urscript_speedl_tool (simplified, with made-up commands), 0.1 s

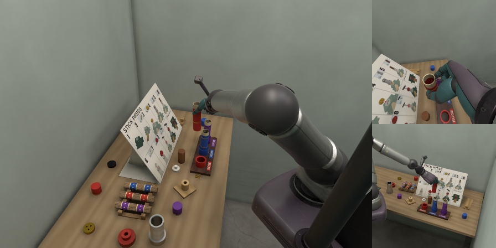R 73 558 881, -52 77 37, 58 0 82, 19, tips 15 21 124, 15 66 125, 7 45 63, -10 42 56, -22 42 51. Base. Camera 834, 2 58 81, 100 -4 0

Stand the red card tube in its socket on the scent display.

speedl(in_tool([-0.158, -0.084, 0.031, 0.02, -0.08, -0.06]), a=5)
rq_move(245)
set_thumb([0.000, 0.000, 0.000])
set_index([0.000, 0.000, 0.000])
set_middle([0.000, 0.000, 0.000])
set_ring([0.000, 0.000, 0.000])
set_little([0.000, 0.000, 0.000])
set_base([0.000, 0.000, 0.00])
